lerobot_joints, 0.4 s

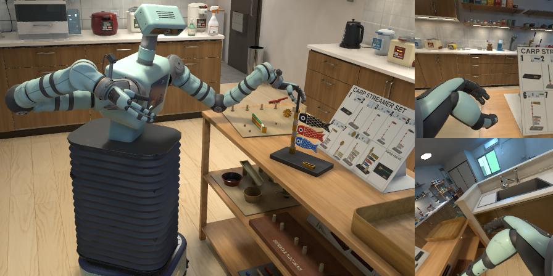R joints -65 53 100 131 128 -56 99, 296 -478 343, 72 57 -39, 53 -82 -21, 81, tips 13 -10 103, 18 89 104, 3 90 105. L joints 48 35 5 102 48 -98 109, 670 317 168, 58 -45 -68, -62 -79 -1, 30, tips 13 -18 105, 20 -61 105, 5 -61 106. Torso joints 167. Base. Camera 748 -1523 732, -24 89 -39, 96 27 3
{"right_j1.pos": -65.0, "right_j2.pos": 52.6, "right_j3.pos": 100.2, "right_j4.pos": 130.7, "right_j5.pos": 127.8, "right_j6.pos": -56.1, "right_j7.pos": 99.0, "right_grip.pos": 100, "right_thumb_x.pos": 12.6, "right_thumb_y.pos": -10.3, "right_thumb_z.pos": 103.3, "right_index_x.pos": 17.8, "right_index_y.pos": 89.0, "right_index_z.pos": 104.3, "right_middle_x.pos": 3.4, "right_middle_y.pos": 89.6, "right_middle_z.pos": 105.3, "left_j1.pos": 47.9, "left_j2.pos": 35.0, "left_j3.pos": 5.4, "left_j4.pos": 101.7, "left_j5.pos": 48.0, "left_j6.pos": -97.7, "left_j7.pos": 109.0, "left_grip.pos": 37, "left_thumb_x.pos": 12.5, "left_thumb_y.pos": -18.2, "left_thumb_z.pos": 104.5, "left_index_x.pos": 20.1, "left_index_y.pos": -60.6, "left_index_z.pos": 105.5, "left_middle_x.pos": 5.3, "left_middle_y.pos": -60.6, "left_middle_z.pos": 105.5, "t1.pos": 166.8, "forward.pos": 0.0, "left.pos": 0.0, "turn_left.pos": 0.0}

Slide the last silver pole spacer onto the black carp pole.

{"right_j1.pos": -65.1, "right_j2.pos": 52.6, "right_j3.pos": 100.2, "right_j4.pos": 130.7, "right_j5.pos": 127.7, "right_j6.pos": -56.1, "right_j7.pos": 99.1, "right_grip.pos": 100, "right_thumb_x.pos": 12.6, "right_thumb_y.pos": -10.3, "right_thumb_z.pos": 103.3, "right_index_x.pos": 17.8, "right_index_y.pos": 89.0, "right_index_z.pos": 104.3, "right_middle_x.pos": 3.4, "right_middle_y.pos": 89.6, "right_middle_z.pos": 105.3, "left_j1.pos": 40.8, "left_j2.pos": 42.1, "left_j3.pos": 11.5, "left_j4.pos": 94.6, "left_j5.pos": 50.4, "left_j6.pos": -84.9, "left_j7.pos": 99.1, "left_grip.pos": 37, "left_thumb_x.pos": 12.6, "left_thumb_y.pos": -17.6, "left_thumb_z.pos": 104.6, "left_index_x.pos": 20.1, "left_index_y.pos": -60.5, "left_index_z.pos": 105.5, "left_middle_x.pos": 5.3, "left_middle_y.pos": -60.6, "left_middle_z.pos": 105.5, "t1.pos": 166.7, "forward.pos": 0.1, "left.pos": -0.1, "turn_left.pos": 0.0}
